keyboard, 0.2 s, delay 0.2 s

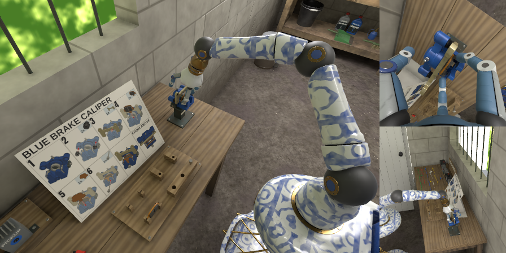R 10 630 718, -25 95 17, 82 30 -49, 84, tips 0 -68 146, 35 18 147, -37 20 148. Base. Camera 786, 4 76 65, 100 -5 0

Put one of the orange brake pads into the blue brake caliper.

> d1 r6 s1 x12 thumb 0 11 0 index 2 1 1
